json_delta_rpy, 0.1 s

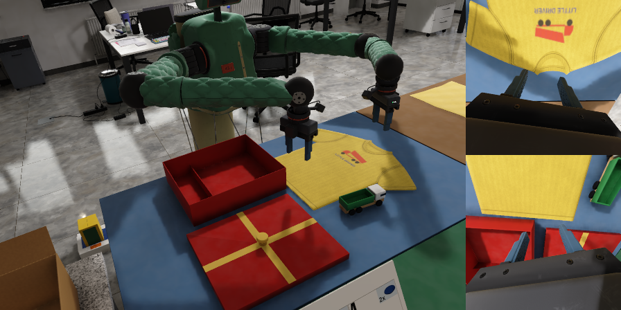R 842 -293 156, -1 0 -100, 100 9 -1, 61. L 902 78 136, 0 0 -100, -90 45 0, 61. Camera 1487 -993 761, -70 48 -53, 62 78 -10

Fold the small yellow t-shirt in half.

{"right": {"position": {"x": 4.8, "y": 1.7, "z": -5.0}, "rotation": {"roll": -0.1, "pitch": -0.3, "yaw": -1.9}, "grip": 0.52}, "left": {"position": {"x": 5.4, "y": -0.9, "z": -4.8}, "rotation": {"roll": 0.1, "pitch": 0.4, "yaw": 1.5}, "grip": 0.51}}
